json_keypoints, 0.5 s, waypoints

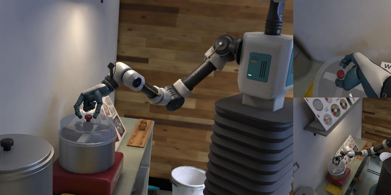R 593 -413 286, 49 41 -77, 57 -82 -7, 43, tips 15 17 124, 23 75 125, 6 75 125, -10 41 61, -22 39 55. Base. Camera 1302 514 692, -72 -64 -27, -68 73 8
{"arm": {"points": [534.1, -462.0, 378.4, 574.9, -387.3, 288.0, 611.2, -439.0, 283.9], "thumb": [15.0, 16.5, 124.3], "index": [23.5, 74.9, 125.3], "middle": [5.8, 74.8, 124.9], "ring": [-9.8, 41.1, 60.7], "little": [-21.8, 39.3, 54.7]}, "base": [0.0, 0.0, 0.000]}

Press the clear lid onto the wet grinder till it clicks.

{"arm": {"points": [504.9, -489.6, 448.3, 545.8, -415.1, 357.9, 581.8, -465.8, 354.0], "thumb": [15.3, 17.3, 124.6], "index": [23.4, 75.1, 125.2], "middle": [6.6, 75.0, 125.0], "ring": [-9.8, 40.9, 63.9], "little": [-21.1, 39.3, 59.6]}, "base": [0.0, 0.0, 0.001]}
